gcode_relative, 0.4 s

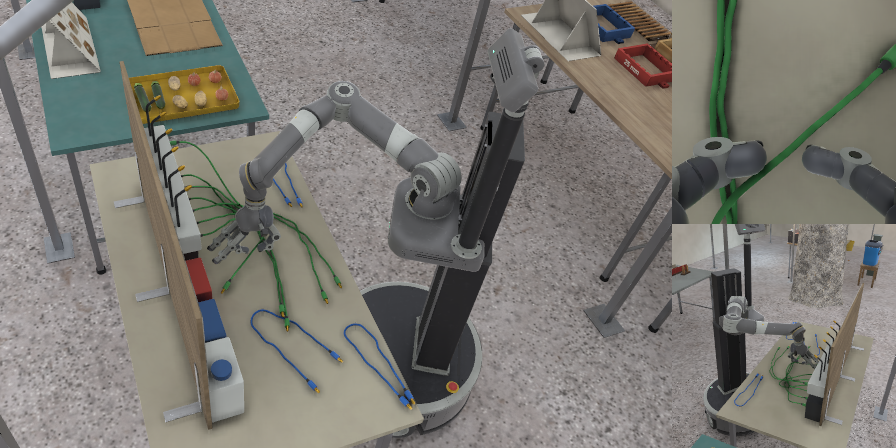R 568 181 848, -2 19 -98, 87 48 8, 26, tips 0 -25 158, 30 122 159, 0 24 160, -30 125 157. Base. Camera 231 1498 2454, 5 -68 -73, -98 -17 9

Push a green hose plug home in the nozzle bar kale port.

G91 G1 X-29.9 Y54.0 Z13.5 A2.4 B-0.5 C0.4 S26.2
M100 (thumb) 0.0 -1.4 0.1
